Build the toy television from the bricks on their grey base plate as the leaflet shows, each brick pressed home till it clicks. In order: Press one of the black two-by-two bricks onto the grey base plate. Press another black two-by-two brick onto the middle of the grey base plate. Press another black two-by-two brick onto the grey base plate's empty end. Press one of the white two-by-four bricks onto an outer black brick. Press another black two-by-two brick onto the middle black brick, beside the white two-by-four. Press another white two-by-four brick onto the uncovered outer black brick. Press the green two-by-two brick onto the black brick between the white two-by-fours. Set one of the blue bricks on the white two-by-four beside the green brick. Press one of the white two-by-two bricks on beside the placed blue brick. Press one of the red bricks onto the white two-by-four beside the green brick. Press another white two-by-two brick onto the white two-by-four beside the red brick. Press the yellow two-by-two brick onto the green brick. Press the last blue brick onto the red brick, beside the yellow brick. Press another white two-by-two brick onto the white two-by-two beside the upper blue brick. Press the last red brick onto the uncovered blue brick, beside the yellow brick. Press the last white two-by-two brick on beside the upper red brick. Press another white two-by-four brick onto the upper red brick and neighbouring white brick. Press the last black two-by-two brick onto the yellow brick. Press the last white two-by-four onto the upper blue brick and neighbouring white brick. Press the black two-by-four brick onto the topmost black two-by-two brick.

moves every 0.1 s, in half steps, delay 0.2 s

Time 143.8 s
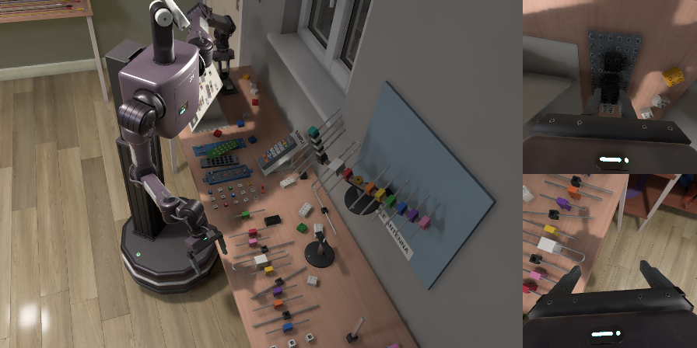C547 R485837455534588466429500429110e412815536 L478847756511596475592500539030e450740709

L497510496
hold
hold
hold
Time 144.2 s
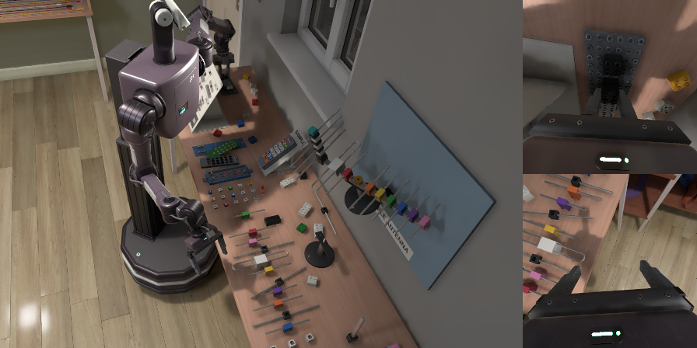C547 R485837455534588466429500429110e412815536 L478851755511596475592499539030e450743709

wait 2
L499508497
L499516497
L500520496
L500522496
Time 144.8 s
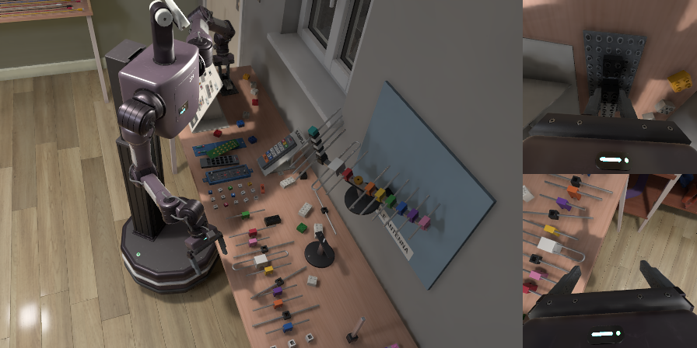C547 R484837454534588466429500429110e412814536 L478852755512596475592499539031e451743709

L500524496
L500522496
L499512497
L499502497
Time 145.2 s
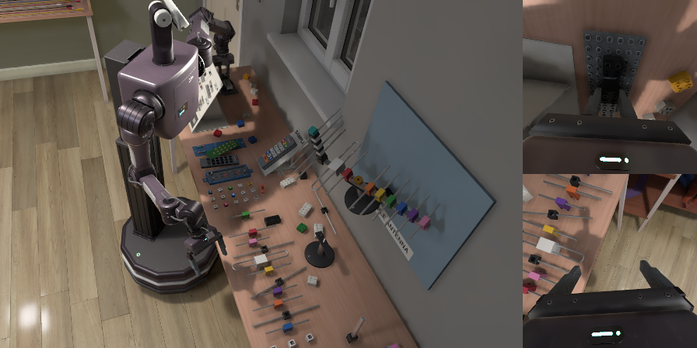C547 R484837454534588466429501429110e412814536 L478852755512596475592499539030e452744709

L498500499
hold
hold
hold
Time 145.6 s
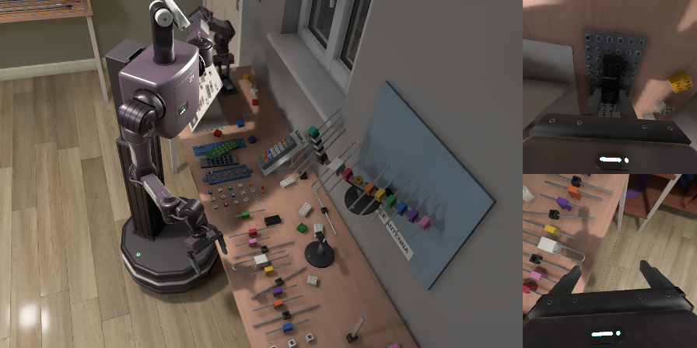C547 R485837455534588466429500429110e412815536 L478852755511596475592499539030e451743709

L499500497500500500520
hold
hold
hold
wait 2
